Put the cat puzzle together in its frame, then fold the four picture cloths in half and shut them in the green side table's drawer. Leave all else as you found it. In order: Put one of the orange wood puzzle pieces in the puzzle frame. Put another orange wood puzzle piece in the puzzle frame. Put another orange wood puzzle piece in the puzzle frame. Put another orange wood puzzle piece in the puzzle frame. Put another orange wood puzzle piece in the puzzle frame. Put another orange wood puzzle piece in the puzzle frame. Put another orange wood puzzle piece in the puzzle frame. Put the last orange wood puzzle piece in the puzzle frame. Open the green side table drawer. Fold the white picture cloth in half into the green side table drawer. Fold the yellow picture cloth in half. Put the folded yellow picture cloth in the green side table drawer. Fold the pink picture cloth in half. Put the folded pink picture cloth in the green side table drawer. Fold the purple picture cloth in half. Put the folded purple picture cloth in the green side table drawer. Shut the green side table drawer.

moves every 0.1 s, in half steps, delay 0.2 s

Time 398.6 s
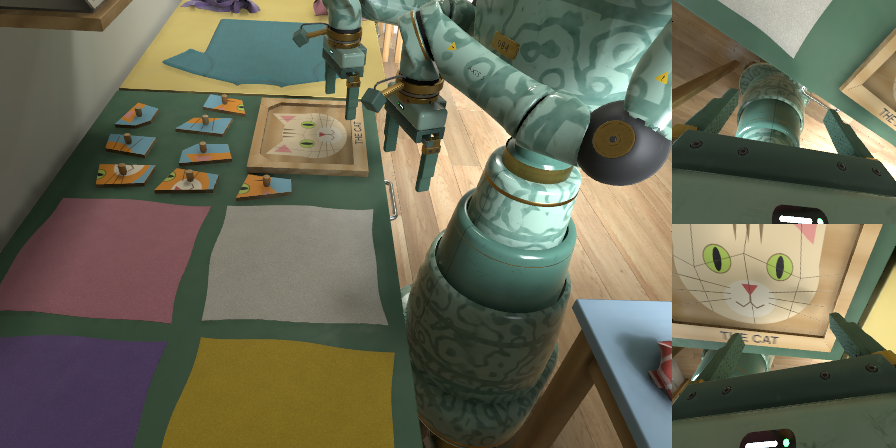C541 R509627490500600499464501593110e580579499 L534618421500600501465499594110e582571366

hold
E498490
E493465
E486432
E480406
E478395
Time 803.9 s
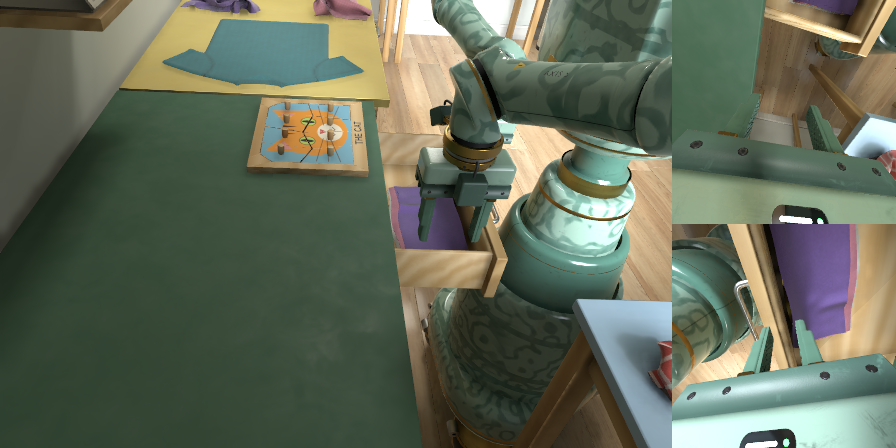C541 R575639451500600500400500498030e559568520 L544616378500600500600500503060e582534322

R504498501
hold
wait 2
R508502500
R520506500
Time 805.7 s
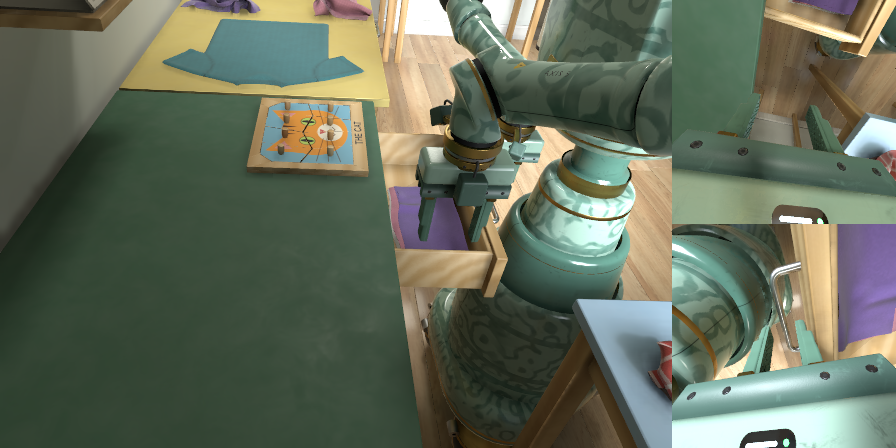C541 R589650452500600500400500499030e568575518 L544616378500600500600500503060e582534322

R500502500
R500506500
R500510500
R500510500
R502510500
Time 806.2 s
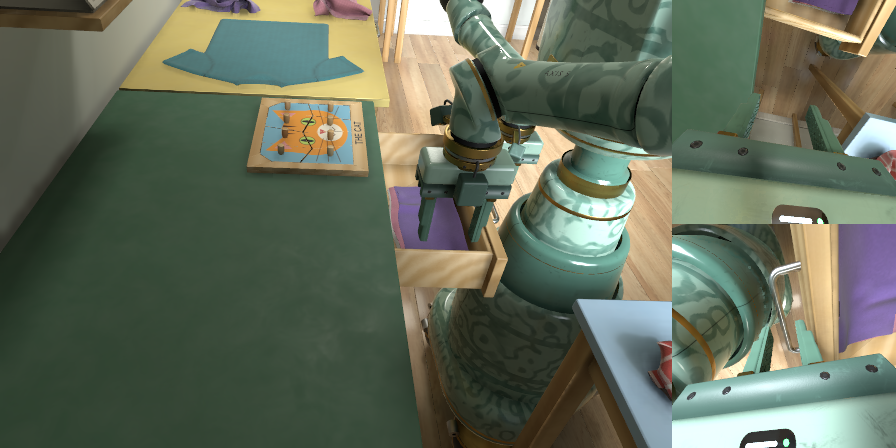C541 R589652452500600500400500499030e568576518 L544616378500600500600500503060e582534322

R502510500
R500510500502498500500
R500510500
R500512500500500500500
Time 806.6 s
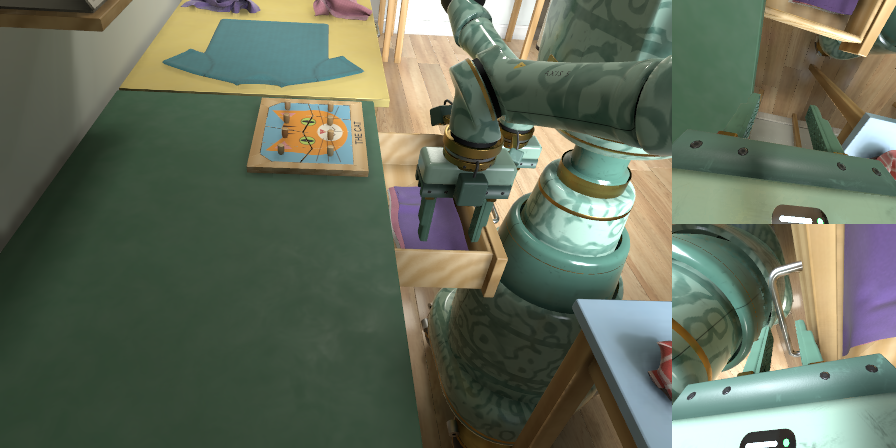C541 R589654452500600500400500498030e569576517 L544616378500600500600500503060e582534322

R500512502
R500510502
R500510500
R500510500
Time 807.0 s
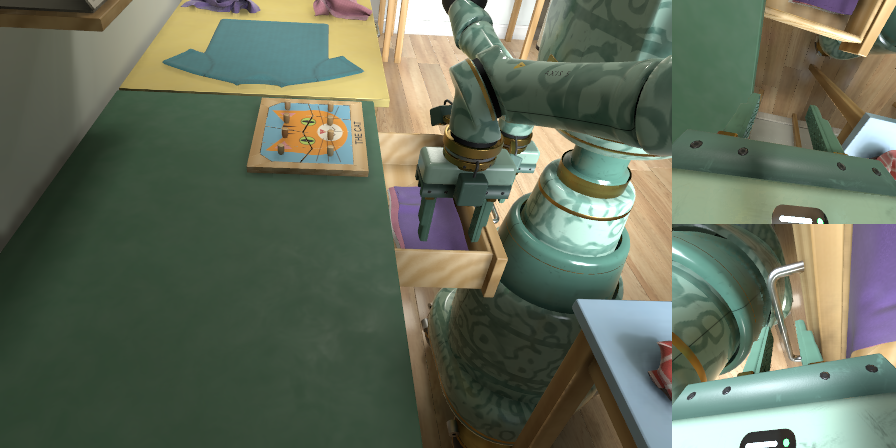C541 R589657452500600501400500498030e569577517 L544616378500600500600500503060e582534322

R500510500
R500510500
R500510500
R500510500
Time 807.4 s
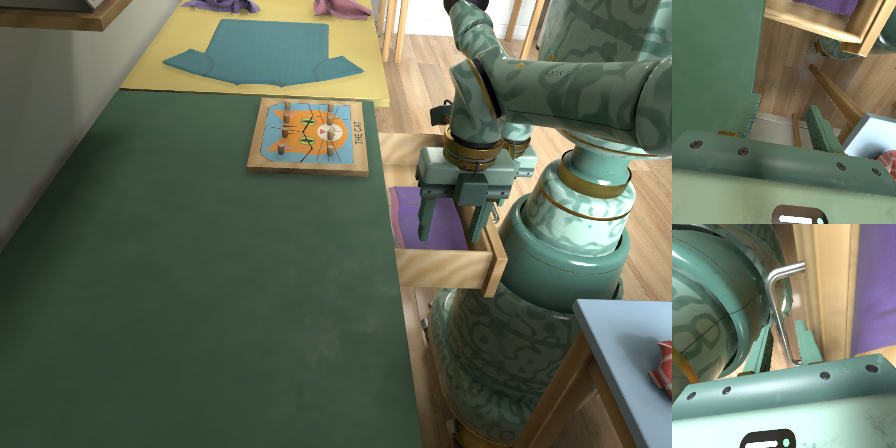C541 R589660452500600501400500498030e570577516 L544616378500600500600500503060e582534322

R500510500
R502508500
hold
hold
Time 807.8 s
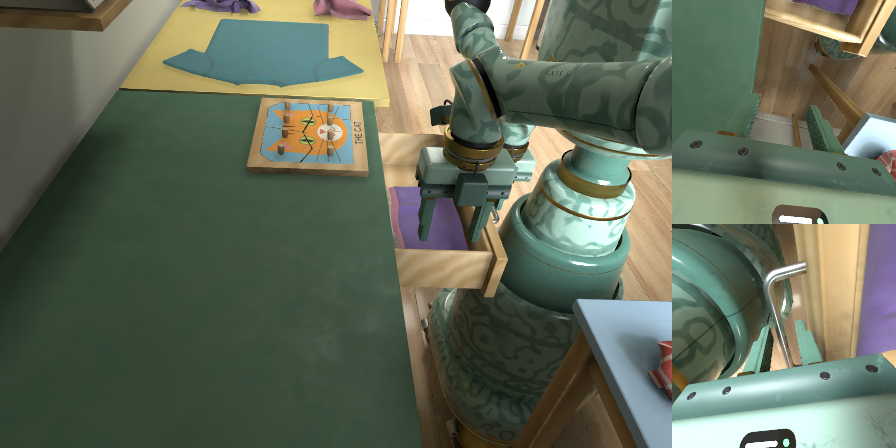C541 R589662452500600501400500498030e571578516 L544616378500600500600500503060e582534322

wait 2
R498498500500500500478
hold
R500500500
hold
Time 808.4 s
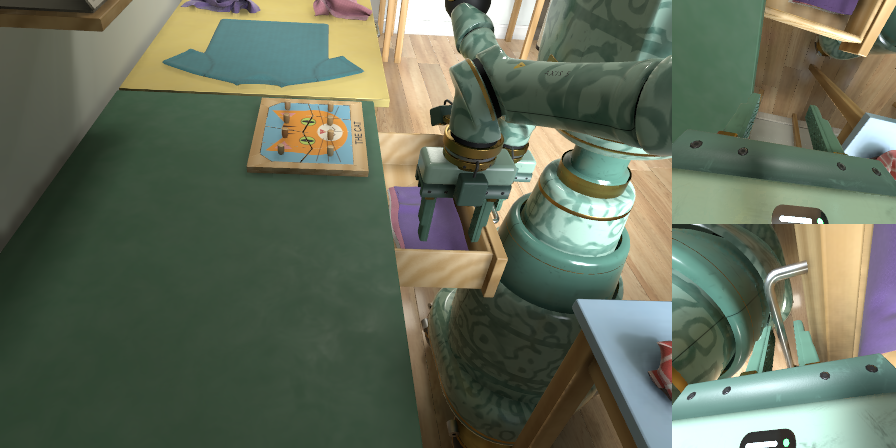C541 R589661452500600500400500498010e571578516 L544616378500600500600500503060e582534322

R500500500500500500497
R500500500500500500505
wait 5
R496500499500502500500
R490500500
R486500499
R486500499
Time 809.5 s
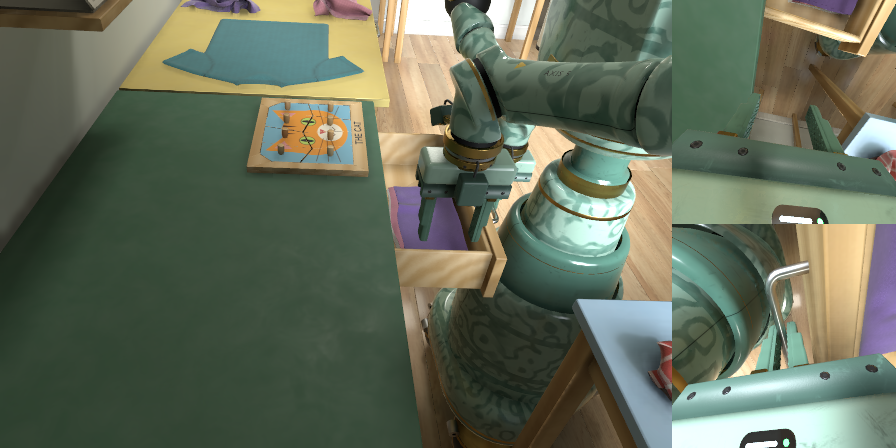C541 R588661452500600501400500497010e571578516 L544616378499600500600501503060e582534322

R486500499
R486500499498504502500
R486500499
R486500499499502504500
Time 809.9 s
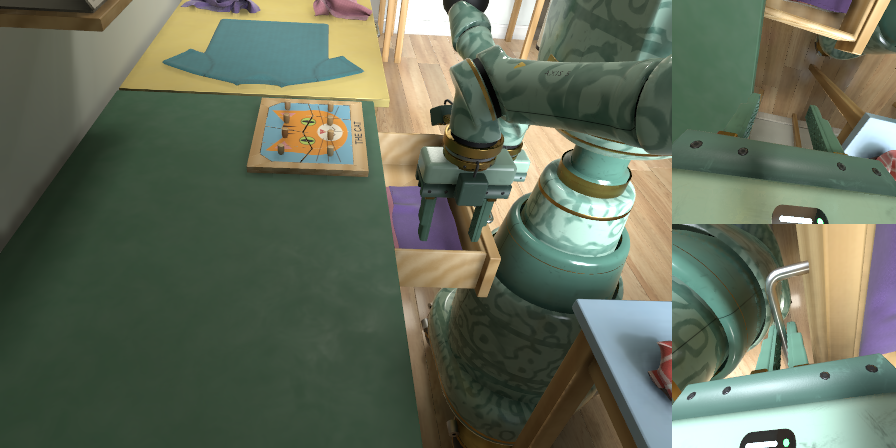C541 R585661452500600500400500498010e570577516 L544616378499600500600500503060e582534322

R486500499
R486500499501502504500
R484500500
R484500500499502504500
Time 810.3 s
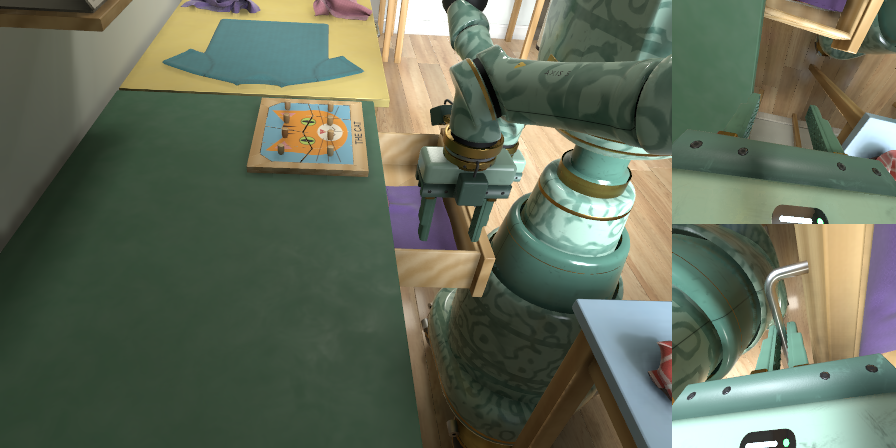C541 R583661452498600500400498498010e569577516 L544616378499600500600500503060e582534322

R484500500499502504500
R486500499501502504500
R486500499501502504500
R486500499
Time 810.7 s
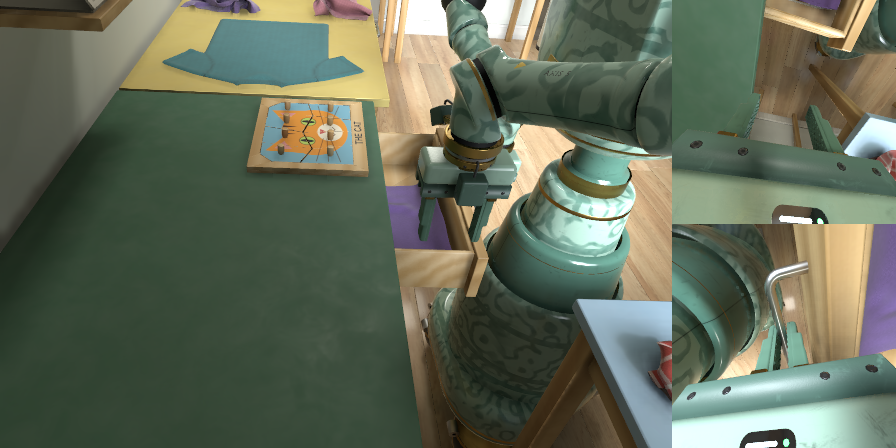C541 R580662452495600500400495498010e569576516 L544616378499600500600500503060e582534322

R486500499499502504500
R486500499e493496496
R486500499501502504500
R486500499
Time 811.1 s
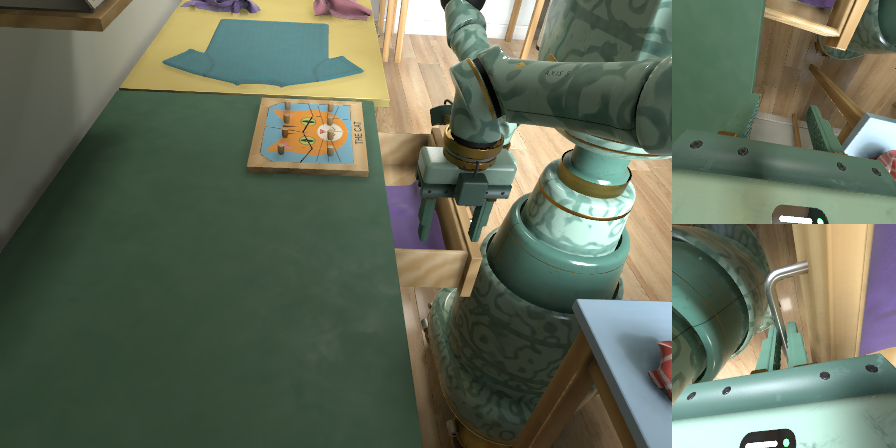C541 R577662452494600499400494498010e568576516 L544616378499600500600500503060e582534322

R486498499499502504500
R486498499499502504500
R486498499499502504500
R486498499501502504500
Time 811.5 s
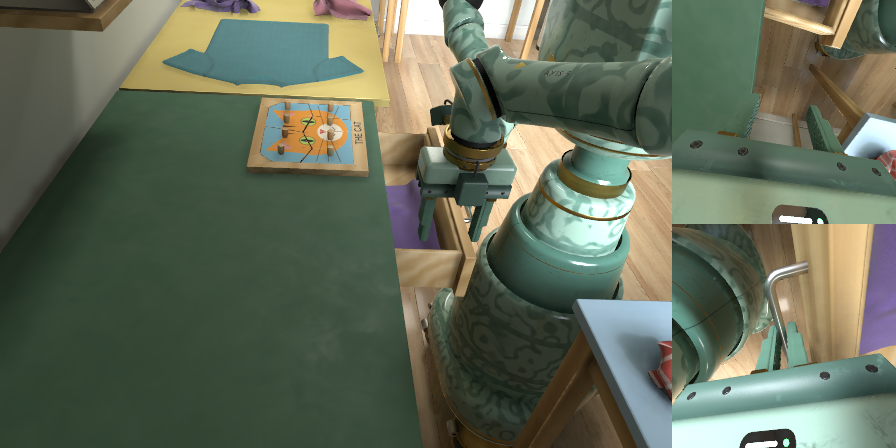C541 R575662451491600499400491498010e567575516 L544616378500600500600500503060e582534322

R486498499
R486498499499502504500
R486498499
R488498499499502504500
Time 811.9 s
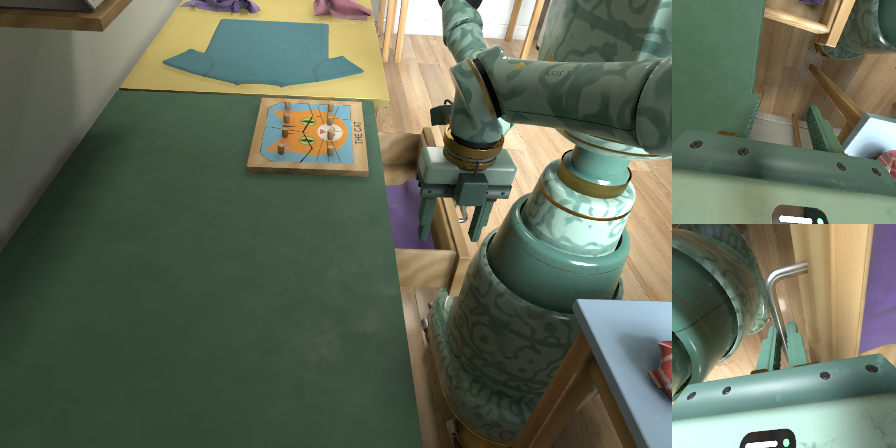C541 R572662451489599500401489498010e566575516 L544616378499600500600500503060e582534322

R486498499
R486498499501502504500
R486498499
R488498499499502504500
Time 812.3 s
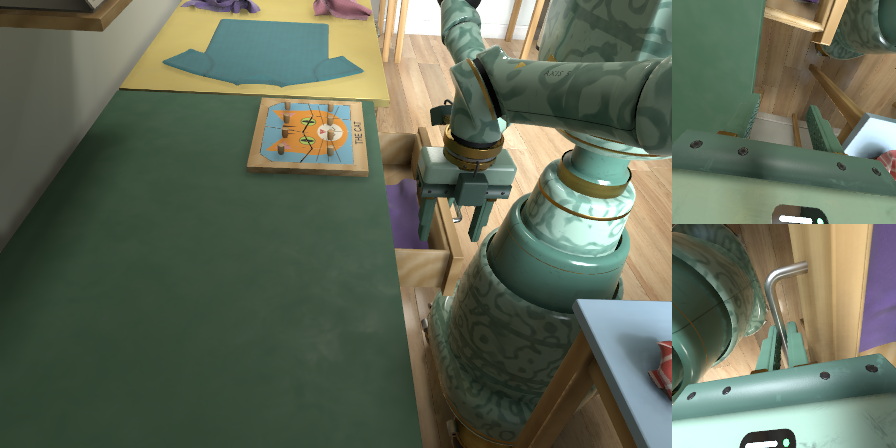C541 R569662451486599500401486498010e566574516 L544616378500600500600500503060e582534322

R486498499499502504500
R486498499499502504500
R486498499
R486498499499502504500
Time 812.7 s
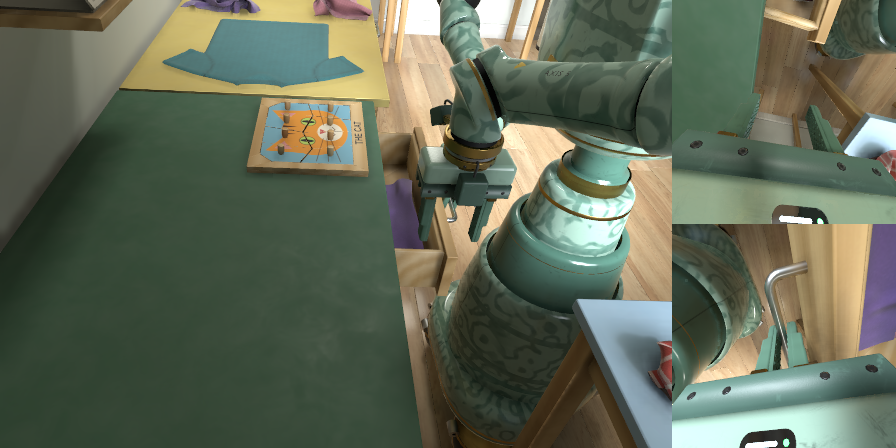C541 R566662451484599499401484498010e566574516 L544616378500600500600500503060e582534322

R486498499501502504500
R486498499501502504500
R486498499499502504500
R486498499499502504500
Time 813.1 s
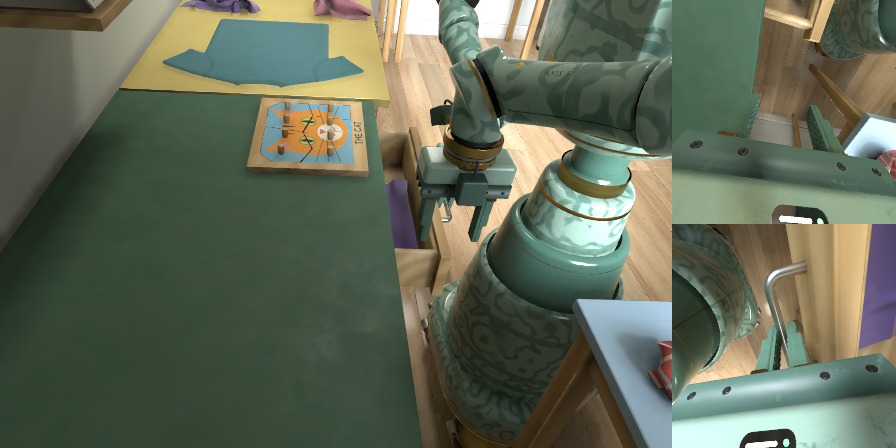C541 R564662451482598499402482498010e565574515 L544616378499600500600500503060e582534322

R486498499499502504500
R486498499501502504500
R486498499501502504500
R486498499499502504500
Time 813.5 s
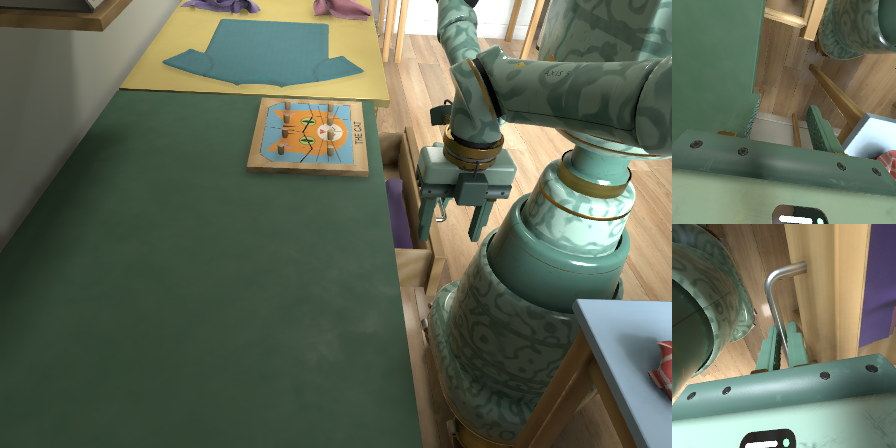C541 R561661451480598499402480498010e565574515 L544616378500600500600500503060e582534322

R486498499499502504500
R486498499499502504500
R486498499499502506500
R488498499
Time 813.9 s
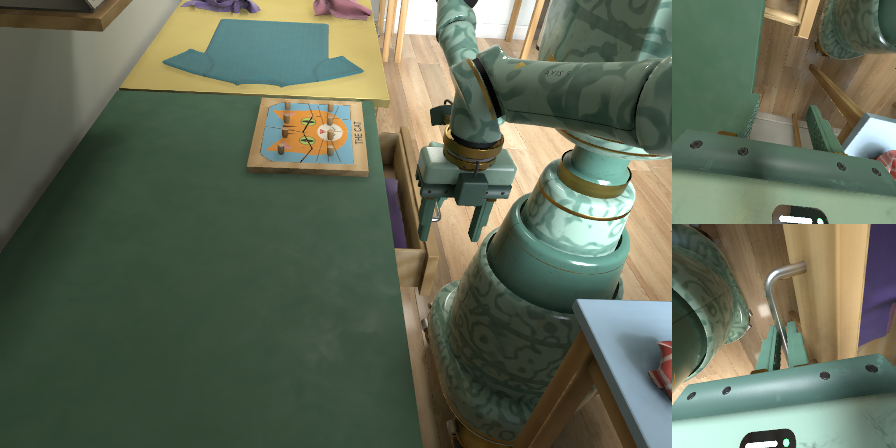C541 R558661451477597499403477499010e564573515 L544616378500600500600500503060e582534322

R488498499501500504500
R486498499501500504500
R486498499499502504500e493496496
R486498499499502504500e493496496
